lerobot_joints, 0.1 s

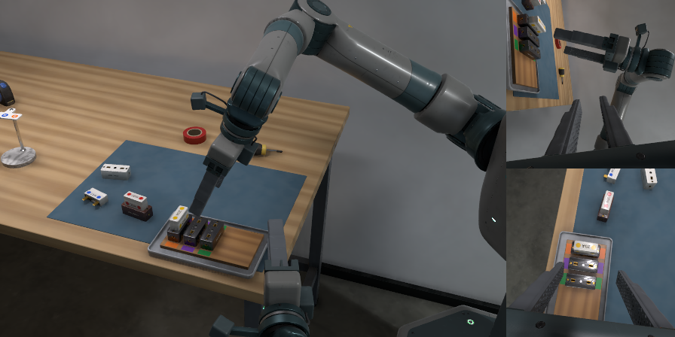R joints -57 145 70 94 93 -90 95, 690 -265 116, 30 -25 -92, -65 -76 -1, 87. L joints 68 19 -43 74 137 -75 29, 638 -48 170, -34 -94 0, 0 0 100, 31. Torso joints 446. Camera 909 549 761, -30 -76 -57, -93 36 0
{"right_j1.pos": -56.8, "right_j2.pos": 145.5, "right_j3.pos": 69.6, "right_j4.pos": 94.2, "right_j5.pos": 93.5, "right_j6.pos": -89.5, "right_j7.pos": 95.4, "right_grip.pos": 68, "left_j1.pos": 68.4, "left_j2.pos": 19.0, "left_j3.pos": -43.3, "left_j4.pos": 73.8, "left_j5.pos": 137.2, "left_j6.pos": -74.9, "left_j7.pos": 28.9, "left_grip.pos": 24, "t1.pos": 446.5}

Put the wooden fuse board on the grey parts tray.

{"right_j1.pos": -53.7, "right_j2.pos": 144.8, "right_j3.pos": 70.5, "right_j4.pos": 94.3, "right_j5.pos": 96.0, "right_j6.pos": -92.4, "right_j7.pos": 94.2, "right_grip.pos": 68, "left_j1.pos": 68.5, "left_j2.pos": 18.9, "left_j3.pos": -43.3, "left_j4.pos": 73.7, "left_j5.pos": 137.2, "left_j6.pos": -74.9, "left_j7.pos": 28.9, "left_grip.pos": 24, "t1.pos": 445.7}
